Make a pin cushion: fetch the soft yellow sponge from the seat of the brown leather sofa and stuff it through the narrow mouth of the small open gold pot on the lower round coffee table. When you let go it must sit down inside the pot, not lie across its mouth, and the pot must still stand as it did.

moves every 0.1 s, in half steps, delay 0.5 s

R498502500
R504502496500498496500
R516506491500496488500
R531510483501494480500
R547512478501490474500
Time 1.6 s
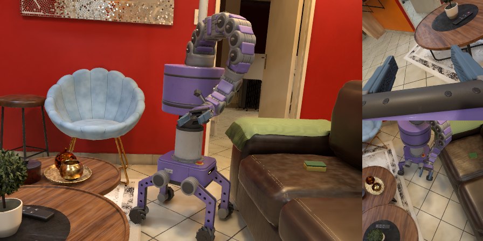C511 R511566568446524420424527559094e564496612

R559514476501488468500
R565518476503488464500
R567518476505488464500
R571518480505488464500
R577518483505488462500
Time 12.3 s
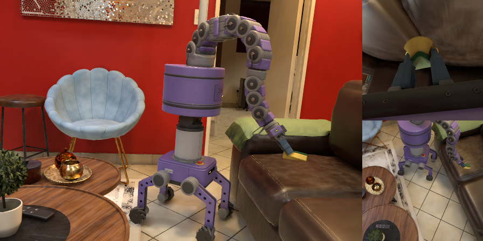C511 R623600592558575467510534594028e580492613

R398492454481496517500e454494488
R397492458483496519500e454494488
R395494464483496519500e450494490
R393494466485496519500e450496492
R393494470485496519500
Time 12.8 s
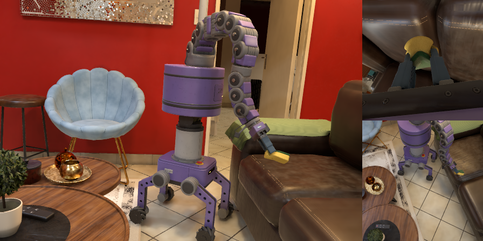C511 R597596577550575456501551586028e561489605

R391496472485496521500
R389496476487496522500
R389496478489496522500
R388496484489496524500
R390496488489496524500
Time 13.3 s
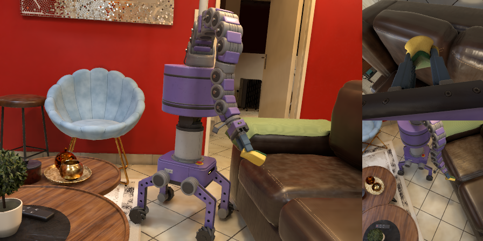C511 R570593566539575446487563577028e543487601

R388498490491496524500
R386498492491496524500
R388500498493496524500
R388500502495498526500
R388500506495498526500
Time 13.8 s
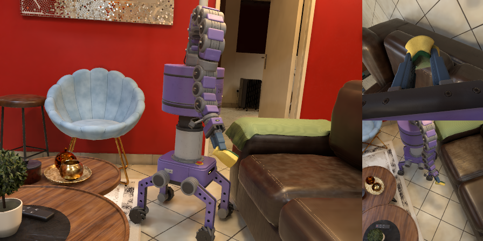C511 R540592561526575439470566568028e524486601

R388502510497496526500
R387504514497496524500
R389504518499496524500
R391504522501496526500
R391504524501496526500
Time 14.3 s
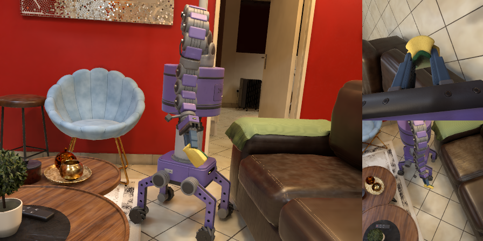C511 R510591560511575434453562562028e506486603

R391506526501496524500
R393506530503496524500
R397506534503496524500
R397508536505496524500
R396510542507496522500
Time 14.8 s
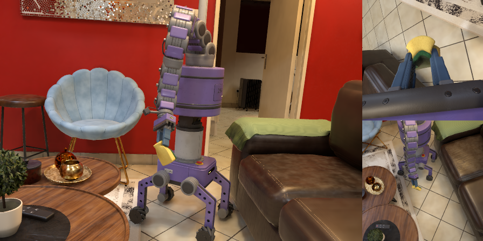C511 R481592565497575434436550559028e487486609

R398510546507496522500
R402510551507498522500
R404510553509498522500
R406510551509496520500
R412510547509496518500
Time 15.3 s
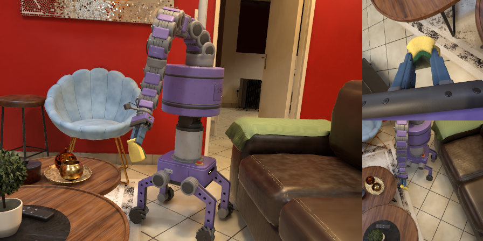C511 R452593573483574436424532557028e468488618

R426508541507498516500
R441506538508498514500
R455506530506498510500
R467506521504500506500
R482506511502500504500
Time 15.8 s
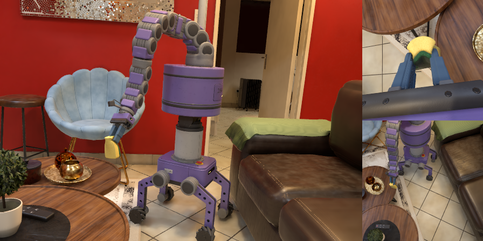C511 R426595587470575440418512556028e450491630

hold
hold
hold
hold
hold
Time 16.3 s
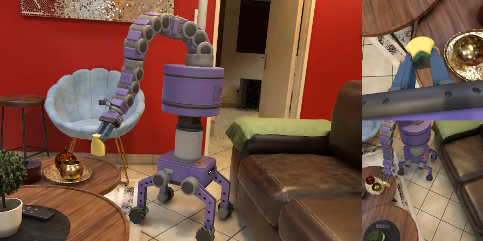C511 R413596595463574444416500555028e443492636

R500506498
hold
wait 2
R480504505498504496500
R460506513496508494500
R443510520496508492500
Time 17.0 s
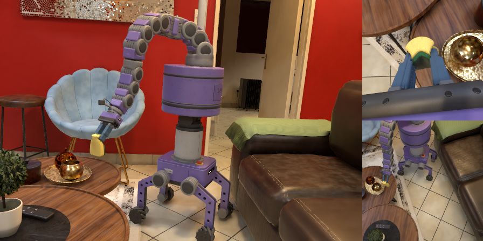C511 R413597595463574444416500555028e443492636

R433510524496508494500
R429510528
R429510526500498502500e447504532
R427512525502494504500
R423520527504492506500
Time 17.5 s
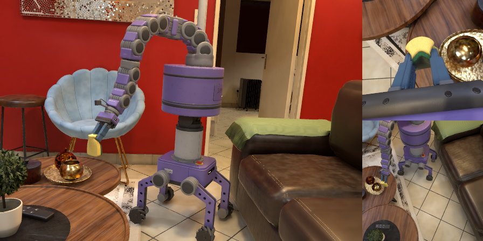C511 R406598597463574444419504558028e437494641

R429534529504492506500e469530535
R449538520502494506500
R476538509502498504500e500530504
R488536504e510526490
R498536500e514520489
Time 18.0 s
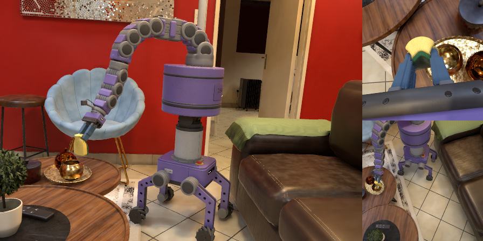C511 R387601604463574444418503557028e424498652

R498532496e514520489
R498534496e516522489
R500540498e518528489
R500542502e516532493
R498540498
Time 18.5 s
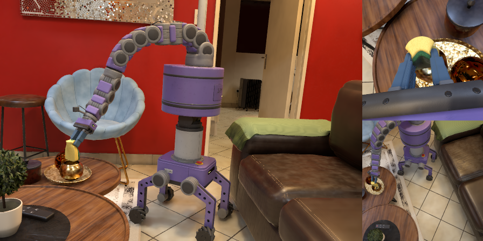C511 R380610608463574444416500555028e422509654

R498540498
R500540500
R498534500
R496524498
hold
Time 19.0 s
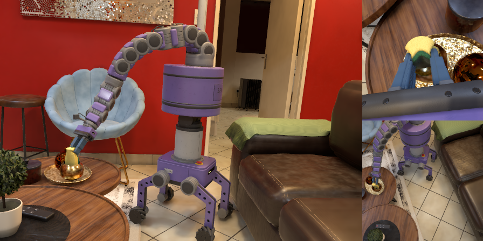C511 R380619607463574444416500555028e425519652

R500508500
hold
hold
R498504500500500498540
R498504500500500498540
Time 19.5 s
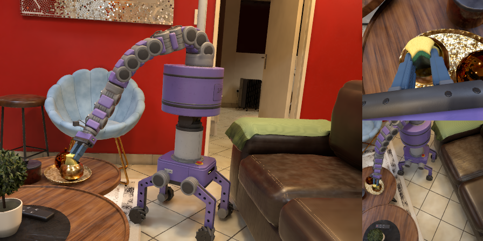C511 R380625607462574444417500555028e426526653

R498504500500500500537
hold
hold
hold
hold
hold
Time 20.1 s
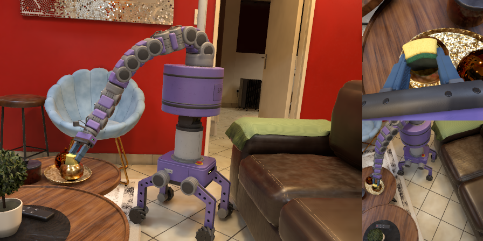C511 R381626607463574444417500555060e426526653

hold
R496492498
R496478498
R496464496
R494458496
R494460494
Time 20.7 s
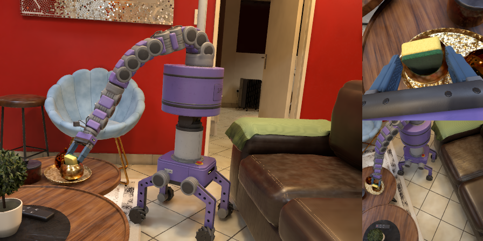C511 R381626607463574444417500555076e426526653

R496472498
R494486498
hold
hold
hold
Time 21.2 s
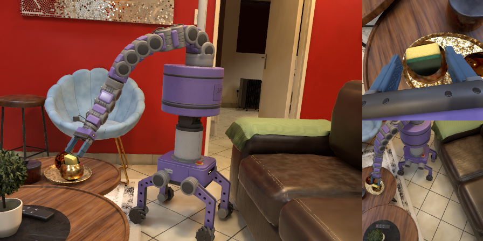C511 R380617607462574444417500555076e425516651

hold
hold
R496502500
R494502502
hold
hold
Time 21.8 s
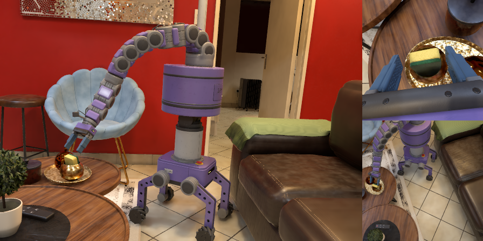C511 R380614607463574444417500555076e424514651

hold
R496504500500500500460
R496504500500500500460
R498504500500500500460
R498502498500500498460
R496502498500500498465
R496504500
hold
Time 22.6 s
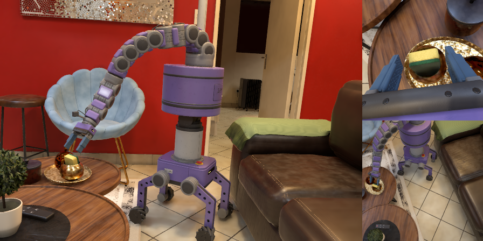C511 R380614607462574444417500555066e424514652

hold
hold
hold
R496508498
R496516496
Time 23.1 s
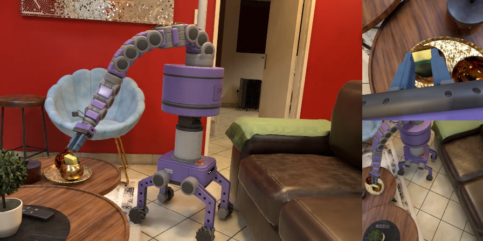C511 R380614607463574444417500555021e424514652

R496522496
R496528498
R496532500
R498536502502500500500
R500532502
R496522500
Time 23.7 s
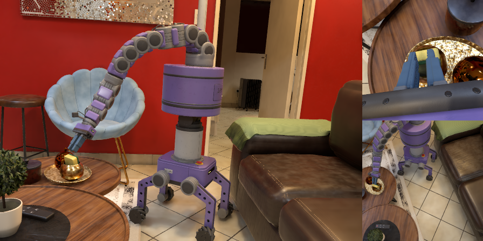C511 R379616606463574444417500555018e424516652

R496514498
hold
R498508500
hold
hold
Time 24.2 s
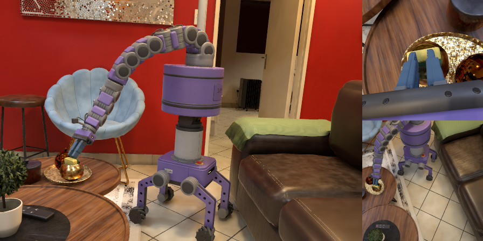C511 R380623606463574444417500555018e426524652

R496488500500500500540
R498466502500500500540e490450500
R500442506500498500540e488424502
R504426514500498498540
R515424521500500498540
R521428529500500498540
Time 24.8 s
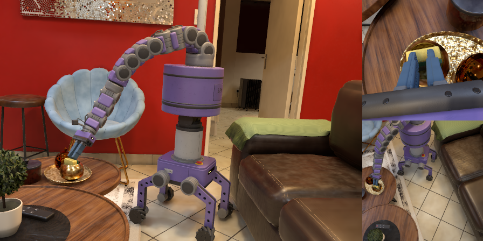C511 R380623606463574444417500555018e426523652

R523436531500498500535
R521448533
R521462525e525452537
R513476518e529470527
R508488510500500498500e521480521
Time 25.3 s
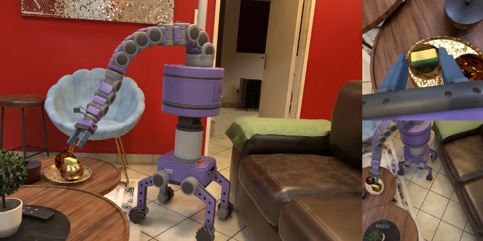C511 R382606611462574444417499556063e424502655

hold
hold
hold
hold
hold
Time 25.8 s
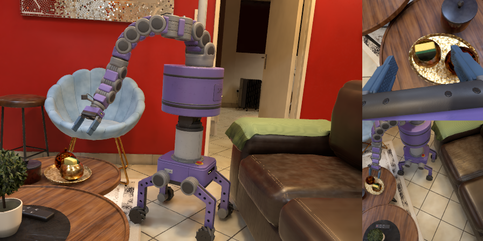C511 R388594619462574444417499555094e427492663

hold
hold
hold
hold
hold
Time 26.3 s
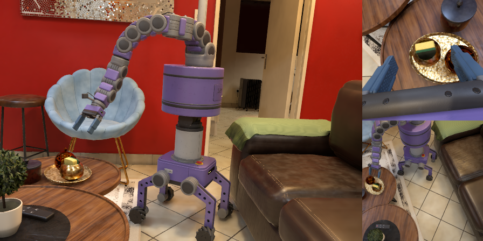C511 R387594619463574444417500555094e427492662

R498504500
hold
hold
hold
hold
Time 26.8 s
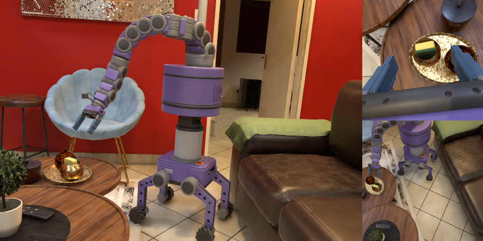C511 R387594619463574444417500555094e427492662

done
